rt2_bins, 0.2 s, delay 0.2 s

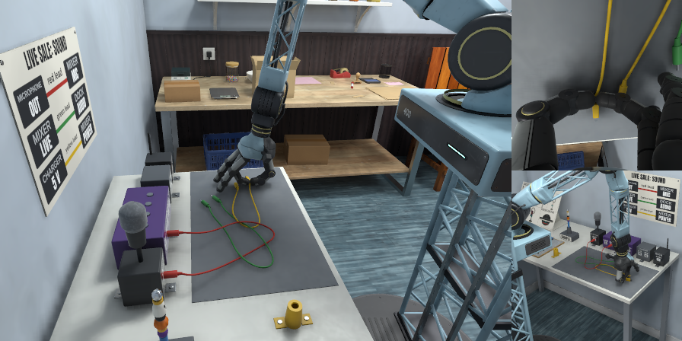R 526 -279 8, 18 4 -98, 96 23 18, 0, tips 0 -14 157, 30 99 174, 0 9 159, -30 100 174. Base. Camera 544 669 572, -4 -88 -48, -100 2 3

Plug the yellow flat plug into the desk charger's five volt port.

0 127 128 128 128 126 128 255 128 127 129 128 132 126 128 129 128 128 132 126 128 128 128
